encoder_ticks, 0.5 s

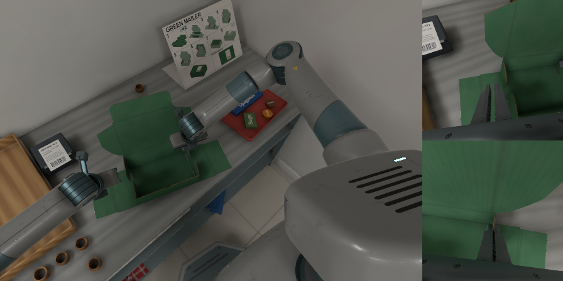R joints 85 23 -119 106 -122 65 -75, 589 -95 47, 27 -4 -96, -15 -99 0, 2. L joints 68 55 -91 124 47 -60 69, 575 207 119, 43 -24 -87, -19 -97 18, 9. Torso joints 796. Base. Camera 127 155 961, 41 -34 -85, -54 -84 7
3019,2307,694,3256,662,2785,1191,2,2818,2673,1017,3457,2581,1362,2833,9,796,0,0,2048

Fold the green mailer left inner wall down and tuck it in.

2960,2276,640,3363,343,2952,1423,0,2765,2762,1115,3129,3245,1365,2198,9,795,0,0,2048
